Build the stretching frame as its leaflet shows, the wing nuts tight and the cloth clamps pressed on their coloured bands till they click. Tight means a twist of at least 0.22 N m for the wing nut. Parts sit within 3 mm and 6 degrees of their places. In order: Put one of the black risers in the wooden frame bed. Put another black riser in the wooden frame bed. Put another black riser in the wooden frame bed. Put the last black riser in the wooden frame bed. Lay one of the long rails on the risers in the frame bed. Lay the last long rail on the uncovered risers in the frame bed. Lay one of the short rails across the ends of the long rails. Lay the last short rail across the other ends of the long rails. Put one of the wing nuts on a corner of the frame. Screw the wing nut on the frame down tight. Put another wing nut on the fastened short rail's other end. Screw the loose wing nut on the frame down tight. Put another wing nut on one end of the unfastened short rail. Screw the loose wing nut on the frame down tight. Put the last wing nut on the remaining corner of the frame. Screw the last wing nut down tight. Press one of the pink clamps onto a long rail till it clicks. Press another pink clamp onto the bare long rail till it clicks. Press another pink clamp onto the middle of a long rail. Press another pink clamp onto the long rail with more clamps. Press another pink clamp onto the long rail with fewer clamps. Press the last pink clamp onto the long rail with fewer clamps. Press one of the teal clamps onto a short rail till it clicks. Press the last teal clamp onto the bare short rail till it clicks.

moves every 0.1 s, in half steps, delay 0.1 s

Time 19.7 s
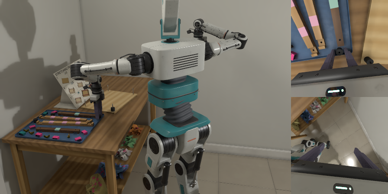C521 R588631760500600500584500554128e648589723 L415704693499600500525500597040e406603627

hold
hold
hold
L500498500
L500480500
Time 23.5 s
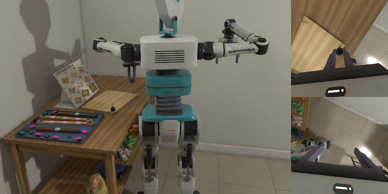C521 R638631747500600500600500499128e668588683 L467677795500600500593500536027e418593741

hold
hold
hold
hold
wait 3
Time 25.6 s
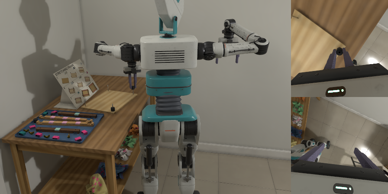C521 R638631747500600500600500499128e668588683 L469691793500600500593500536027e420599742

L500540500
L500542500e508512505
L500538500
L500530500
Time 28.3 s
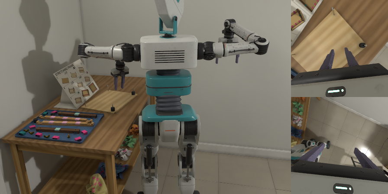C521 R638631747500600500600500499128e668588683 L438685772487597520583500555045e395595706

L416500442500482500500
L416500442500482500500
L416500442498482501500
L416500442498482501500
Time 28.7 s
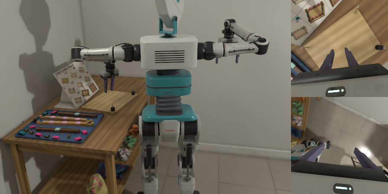C521 R638631747500600500600500499128e668588683 L420684760484597518575500566045e392595685

L416500442500482500500e507504407
L416500442500482500500e512508414
L417500441498482501500e514506422
L416500442498482501500
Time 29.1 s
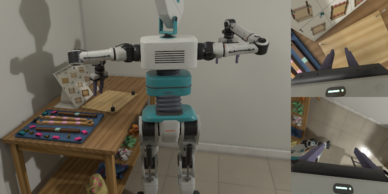C521 R638631747500600500600500499128e668588683 L401684747482597516565500576045e394596666

L416502442500482500500
L416500442500482500500
L416500442499482503500e519504452
L416502442499482503500
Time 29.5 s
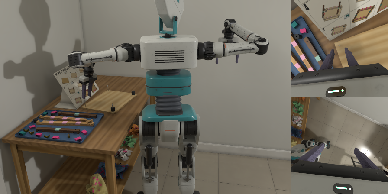C521 R638631747500600500600500499128e668588683 L383684734480597513555499584045e398596653

L416506442500484500500
L416510442500484500500
L417512444498482501500e510506482
L417514444498482501500
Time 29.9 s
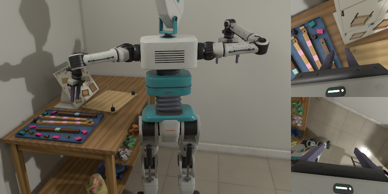C521 R638631747500600500600500499128e668588683 L365686722479597511543500590045e401596647

L417514444501482502500
L417514441501482502500
L416514442500482500500
L417514444498482501500
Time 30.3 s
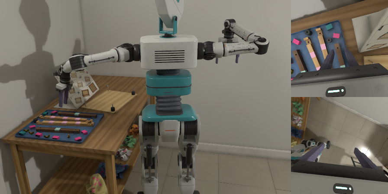C521 R638631747500600500600500499128e668588683 L346689709478597508531499595045e401597647

L417514444499482503500e494516513
L417512444499484503500e491520520
L417512444500484500500e487520532
L418512446500482500500
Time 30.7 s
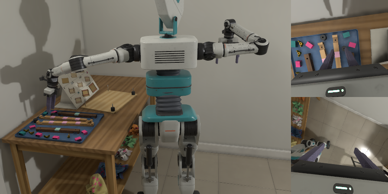C521 R638631747500600500600500499128e668589683 L328692697477597505518500598045e399601652

L422516448499482503500
L437518457499486503500
L456524471499492503500
L473522484498496501500
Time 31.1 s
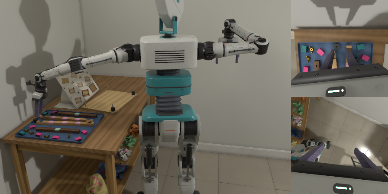C521 R638631747500600500600500499128e668588683 L313696686477597502507499600045e396606663

L490510495498498501500
hold
hold
L499500498
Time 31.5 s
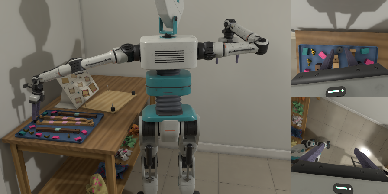C521 R638631747500600500600500499128e668588683 L311698685476597501506500600045e395607665

hold
hold
hold
L498500501500506500500
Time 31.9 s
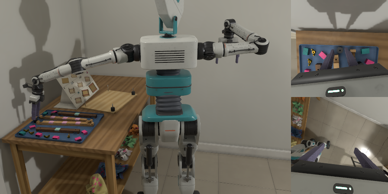C521 R638631747500600500600500499128e668588683 L311698685476597501506500600045e395607665

L498500501500514500500
L498500501500520500500
L498502501500520500500
L498512501500518500500e505524504
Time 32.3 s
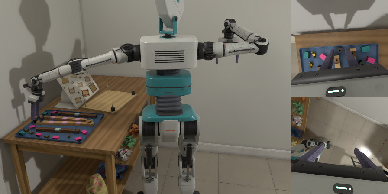C521 R638631747500600500600500499128e668588683 L311698685476597504518500598045e396608665

L498524501500514500500e504534514
L498530501500508500500e505534518
L498528501e506528520
L500518500
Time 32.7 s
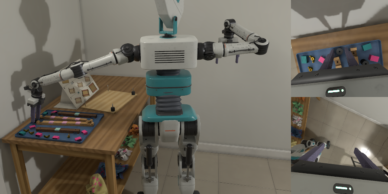C521 R638631747500600500600500499128e668589683 L310704685477597506525500597045e397615669

hold
hold
L500500500
L500500500500500500460
L500500500500500500460
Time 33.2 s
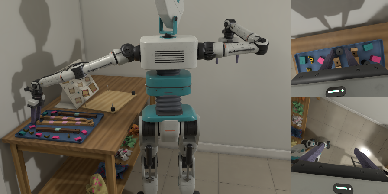C521 R638631747500600500600500499128e668589683 L310705685477597506525500597045e397616670

L500500500500500500460
L500500500500500500466
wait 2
L500496500
L500480500
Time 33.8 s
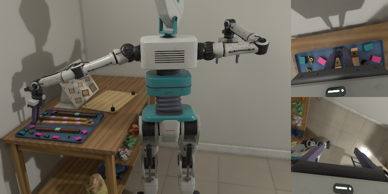C521 R638631747500600500600500499128e668589683 L310705685477597506525500597027e397616669

L504462502
L517452508
L530448514e513474435
L549458525502502499500e521476429
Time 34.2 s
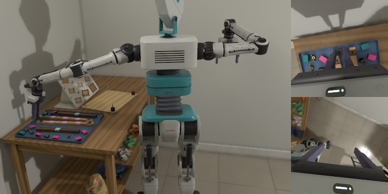C521 R638631747500600500600500499128e668588683 L313696687477597505525501597027e398610659

L571474537502504499500e525482432
L587484547
L590488552502502499500
L587490554501504497500
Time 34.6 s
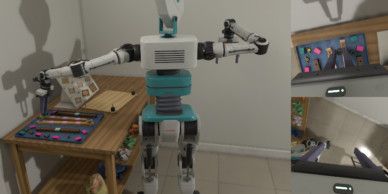C521 R638631747500600500600500499128e668588683 L328690695476597506527500596027e403606646

L585490555
L584490558501502497500e505496490
L584488560e502500496
L580488563500504500500e495500508
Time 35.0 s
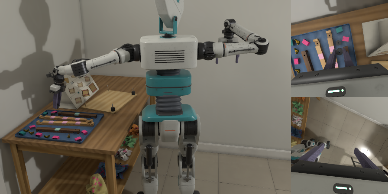C521 R638631747500600500600500499128e668589683 L347687707476597507529500596027e404604643

L577488565
L576488568501504497500
L575486569501504497500
L571488571
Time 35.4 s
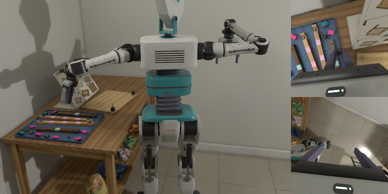C521 R638631747500600500600500499128e668588683 L364684722477597508531500595027e401603648

L568490573499504498500e476500551
L567490576
L565490580502504499500
L562494579
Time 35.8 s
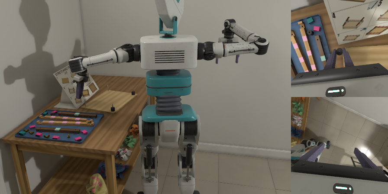C521 R638631747500600500600500499128e668589683 L379682738477597507533501594027e396601661

L559494581
L558496584500504500500
L557496585
L553494587502504499500
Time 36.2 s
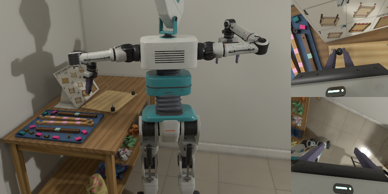C521 R638631747500600500600500499128e668589683 L392681756477597508536501593027e392596682

L549492588502504499500
L545492590
L544494591500502500500e522474602
L542494592500504500500e528474596
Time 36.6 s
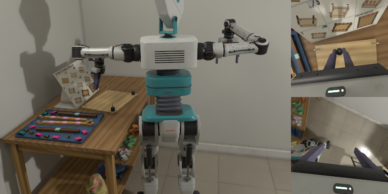C521 R638631747500600500600500499128e668588683 L402680775478597508537501593027e395592704

L539494594502504499500e534480590
L536494593502504499500e541490590
L535492596e547490584
L531494594503504501500
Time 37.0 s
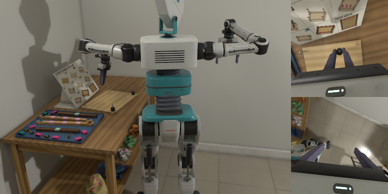C521 R638631747500600500600500499128e668588683 L411678796478597509540501592027e404588725

L527494590
L521496574
L515498557500502500500
L510498534
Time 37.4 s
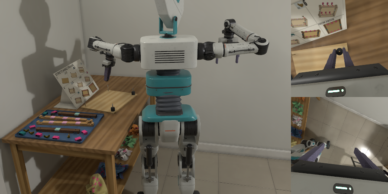C521 R638631747500600500600500499128e668589683 L416678813478597509541500591027e415590738

L504498514
hold
hold
hold
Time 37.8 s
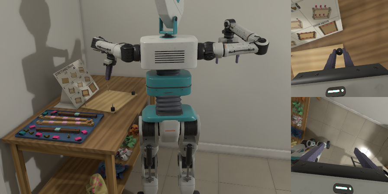C521 R638631747500600500600500499128e668589683 L417677816478597510542500591027e416590740

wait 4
L497500499
hold
hold
L500504500
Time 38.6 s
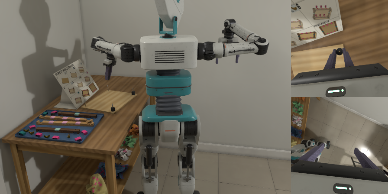C521 R638631747500600500600500499128e668589683 L417677816478597510542500591027e416590739

L497520499
L494540502
L494548502
L497544502e508514505
